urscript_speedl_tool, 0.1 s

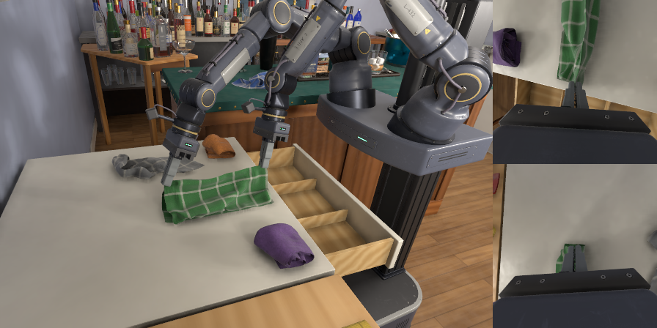R -178 430 667, -32 87 -37, -47 19 86, 2. L 68 431 774, -14 94 -29, -44 21 88, 2. Base. Camera 1301, 2 49 87, 100 -4 0

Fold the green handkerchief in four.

speedl(in_tool([-0.025, 0.090, 0.042, 0.17, -0.14, -0.06]), a=5) # right
rq_move(254) # right
speedl(in_tool([-0.014, 0.093, 0.052, 0.22, -0.04, -0.02]), a=5) # left
rq_move(255) # left
set_base([0.000, 0.000, 0.00])
